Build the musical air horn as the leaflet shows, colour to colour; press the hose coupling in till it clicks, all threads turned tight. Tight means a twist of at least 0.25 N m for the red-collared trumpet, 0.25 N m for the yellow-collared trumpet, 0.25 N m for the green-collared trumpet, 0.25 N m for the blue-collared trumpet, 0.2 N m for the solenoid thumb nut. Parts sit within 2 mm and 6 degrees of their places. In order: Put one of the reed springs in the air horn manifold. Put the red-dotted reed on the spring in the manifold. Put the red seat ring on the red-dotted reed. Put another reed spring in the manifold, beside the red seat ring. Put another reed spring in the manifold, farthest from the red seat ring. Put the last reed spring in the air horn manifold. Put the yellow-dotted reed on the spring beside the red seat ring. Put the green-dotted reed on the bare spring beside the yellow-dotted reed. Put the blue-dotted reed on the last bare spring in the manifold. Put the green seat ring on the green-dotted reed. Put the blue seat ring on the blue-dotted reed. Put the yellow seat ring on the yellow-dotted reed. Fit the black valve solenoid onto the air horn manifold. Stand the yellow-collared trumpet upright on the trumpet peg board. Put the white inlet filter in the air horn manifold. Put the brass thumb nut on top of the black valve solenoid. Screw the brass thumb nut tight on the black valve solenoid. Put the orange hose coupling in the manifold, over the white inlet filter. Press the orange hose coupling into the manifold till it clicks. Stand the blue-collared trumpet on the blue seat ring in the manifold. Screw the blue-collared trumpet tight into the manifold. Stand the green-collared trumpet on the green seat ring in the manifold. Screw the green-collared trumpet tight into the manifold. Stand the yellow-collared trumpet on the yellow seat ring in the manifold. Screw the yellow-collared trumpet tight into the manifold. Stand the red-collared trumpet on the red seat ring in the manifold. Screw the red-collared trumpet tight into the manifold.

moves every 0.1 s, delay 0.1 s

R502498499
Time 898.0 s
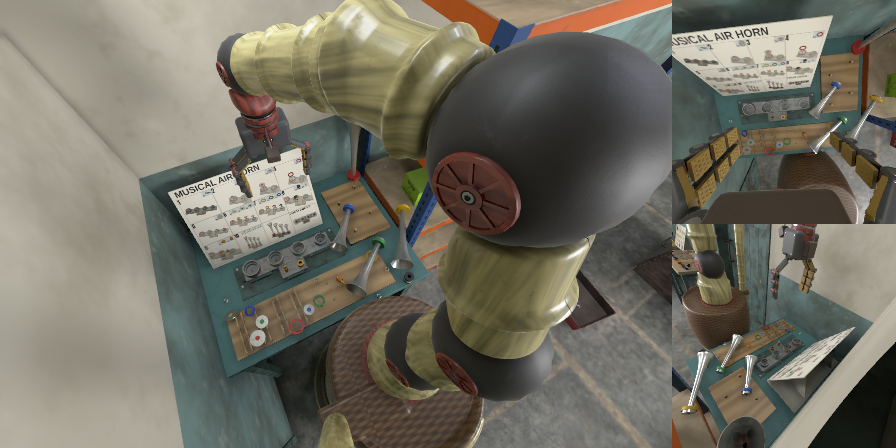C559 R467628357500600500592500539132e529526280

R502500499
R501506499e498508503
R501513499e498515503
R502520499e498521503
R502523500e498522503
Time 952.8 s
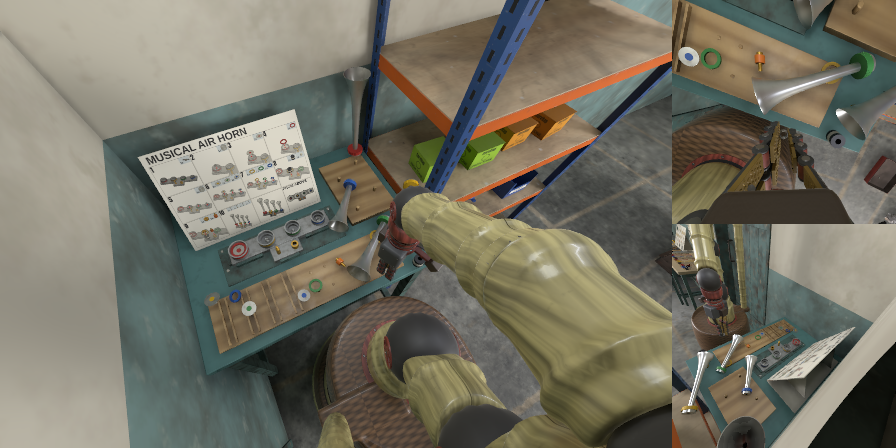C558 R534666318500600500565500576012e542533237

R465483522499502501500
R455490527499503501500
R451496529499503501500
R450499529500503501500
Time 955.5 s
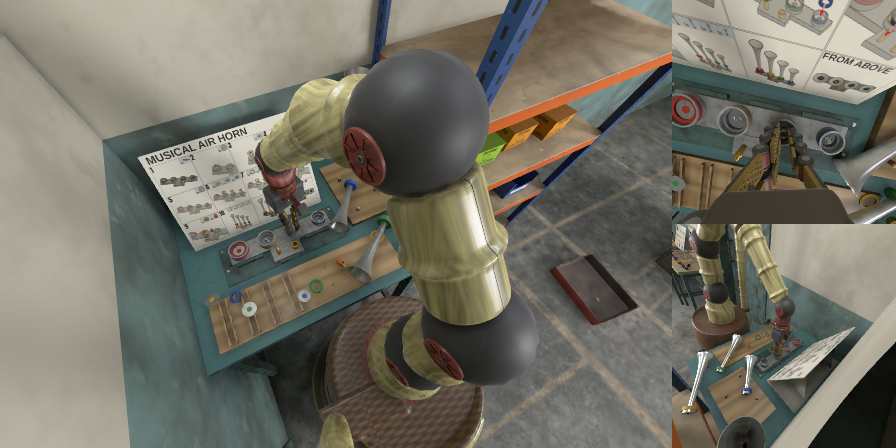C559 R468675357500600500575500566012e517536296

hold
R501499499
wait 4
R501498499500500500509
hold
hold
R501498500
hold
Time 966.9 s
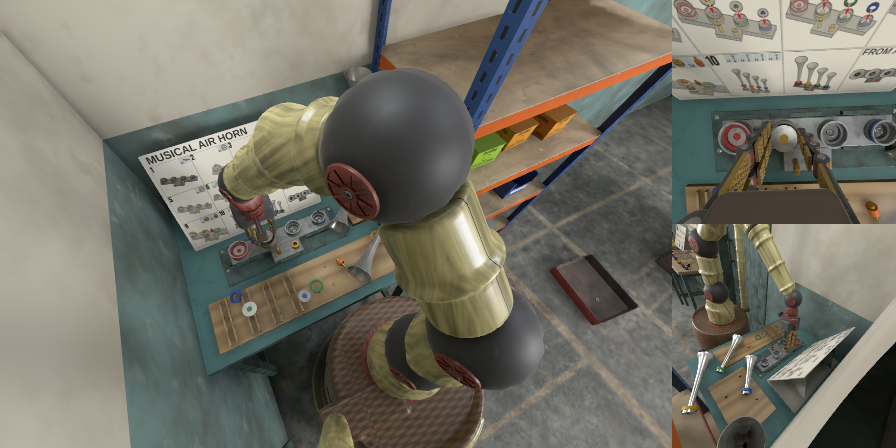C559 R449675348494599513589500545041e513536289

hold
hold
hold
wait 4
R501489496500500500497
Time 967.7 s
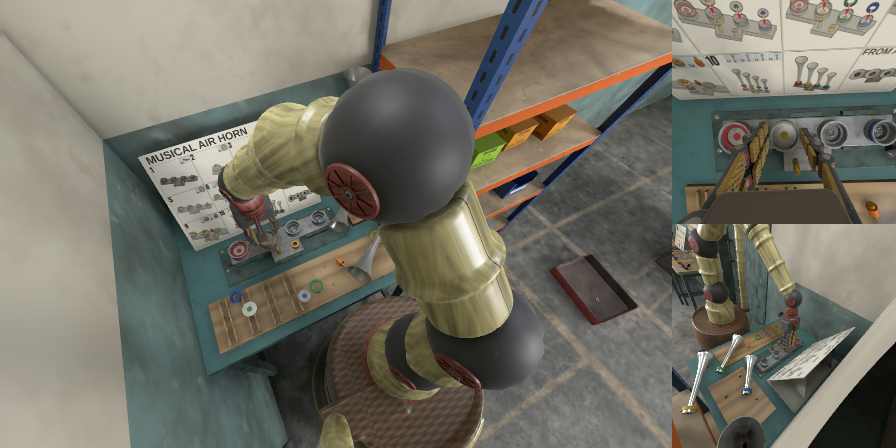C559 R449675348494599513589500545050e513536289

R500482490499500500500
R498481474498500500500
R497488458497500499500
R496494449497500498500
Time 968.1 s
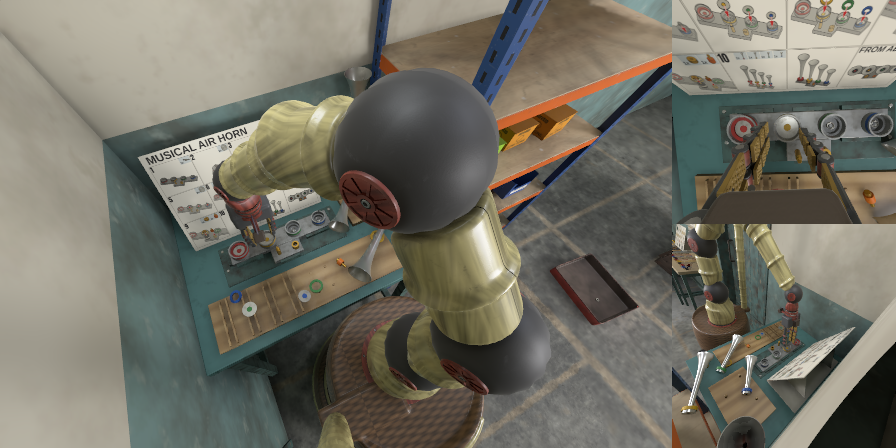C559 R449670343494599511590500545047e516534285

R496498446496500498500
R496500445495500498500
R496499446495500498500
R496500447495500498500
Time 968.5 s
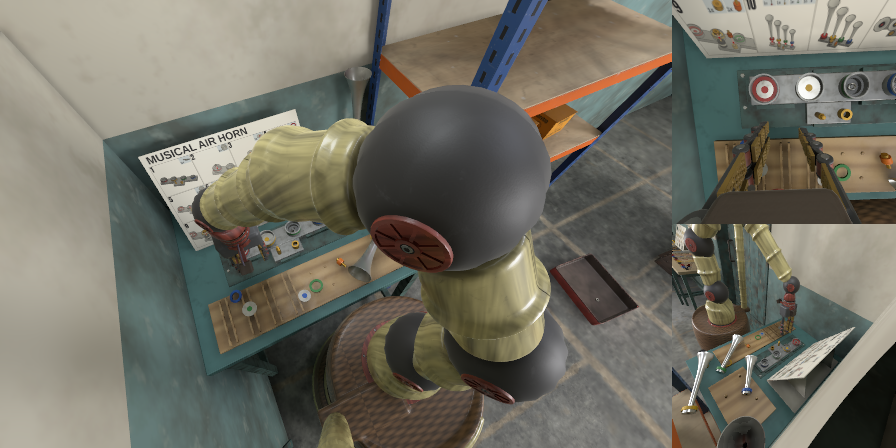C559 R447669322497600507590500545047e519532278

R496502450495500499500
R497504459496500499500
R499506471497500499500
R499510481497500500500
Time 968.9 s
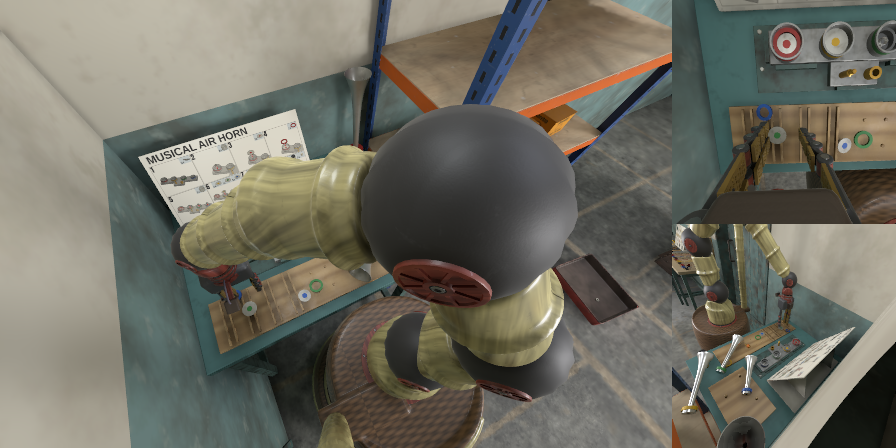C559 R445670302499600503590499545047e519531274

R500514488
R501515494
R501513498499500500500
R501507499
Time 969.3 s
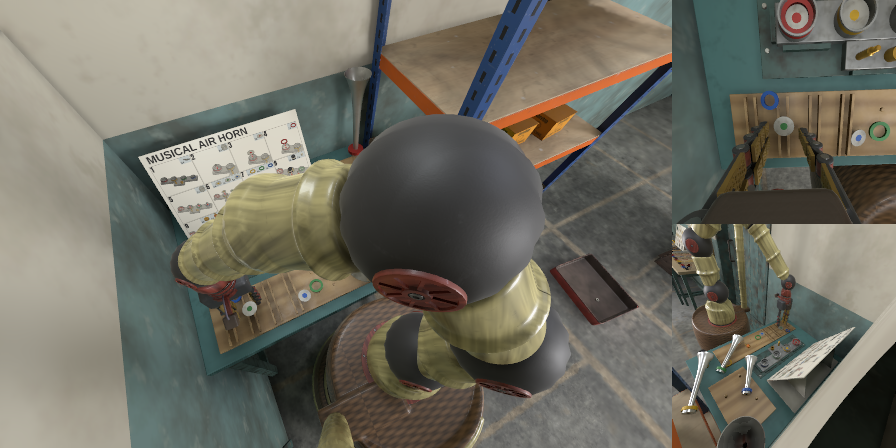C559 R444675297500600501590500545047e516533274

hold
hold
hold
hold
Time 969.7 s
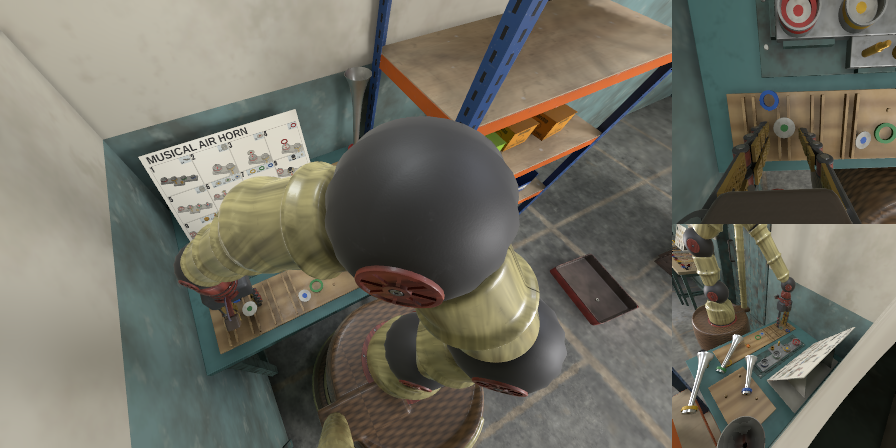C559 R444678296500600500589500545047e514533275

hold
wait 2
R501505501
R500511503
R500513502
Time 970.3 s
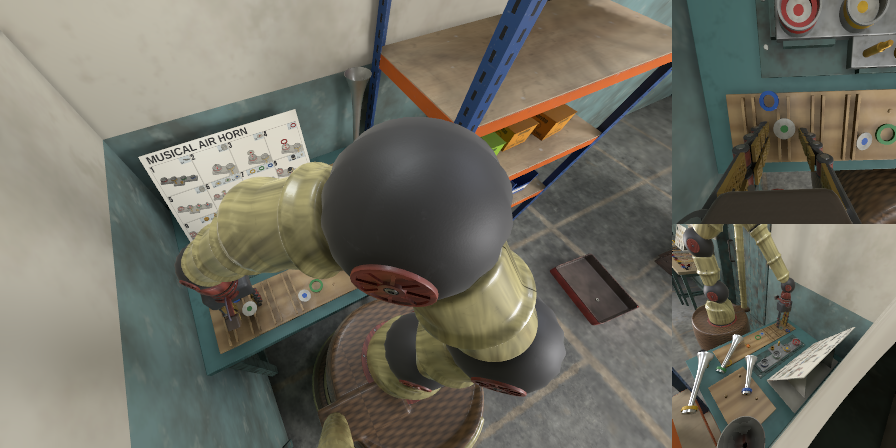C559 R444679297500600500589500545047e513534275

R500510501
R502505499
hold
hold
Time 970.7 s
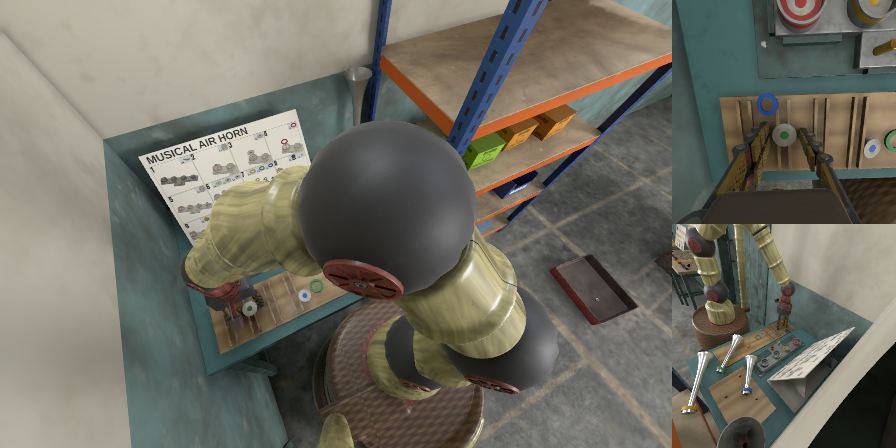C559 R444683297500600500589500545047e510536276

R501498500
R500499500500500500488
hold
hold
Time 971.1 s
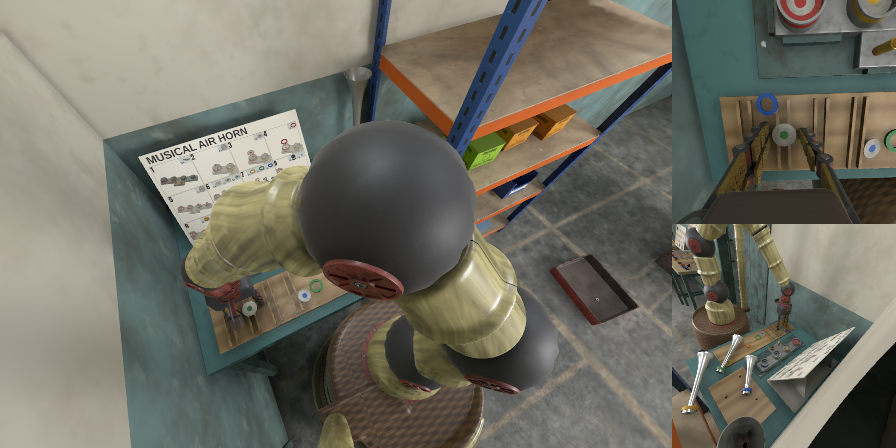C559 R444683297500600500589500545047e510536276

hold
hold
hold
hold
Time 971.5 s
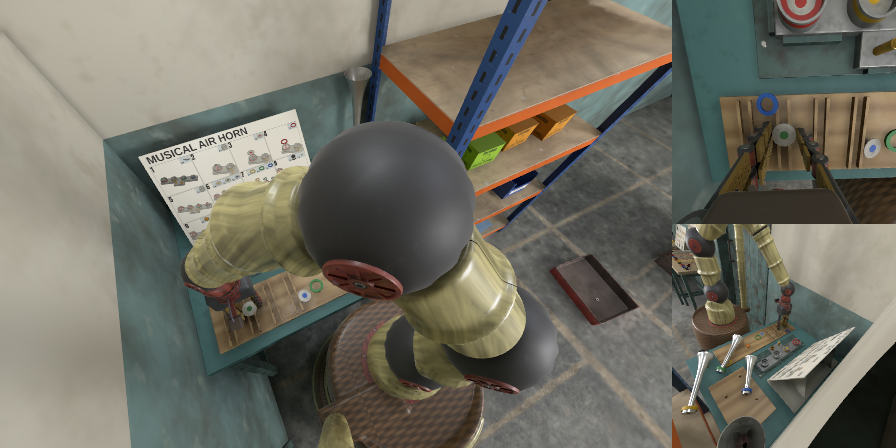C559 R444683297500600500589500545037e509536276

hold
R502496500
R502489500
R501479500
R501472500
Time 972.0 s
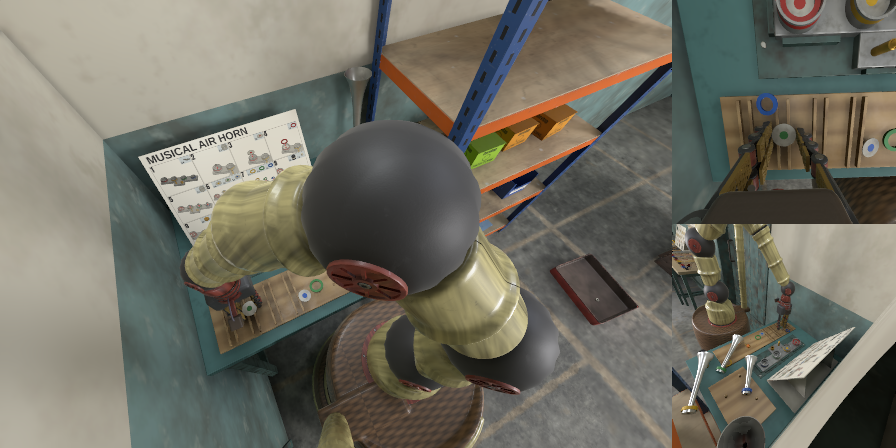C559 R444682297500600500589500545037e511535276

R502469502
R504470508
R507474517499500500500
R513480529498500499500
